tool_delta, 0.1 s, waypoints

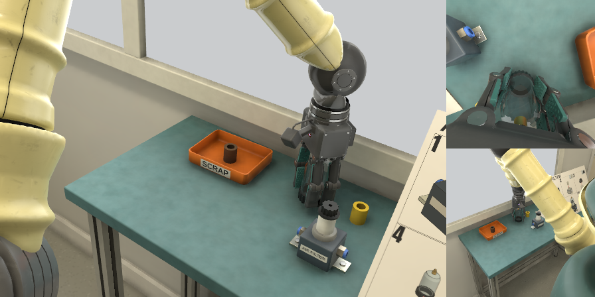R 190 517 681, 0 100 0, -23 0 97, 46. Camera 1353, 3 54 84, 100 -5 0

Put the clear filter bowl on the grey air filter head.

R507474447500501501490
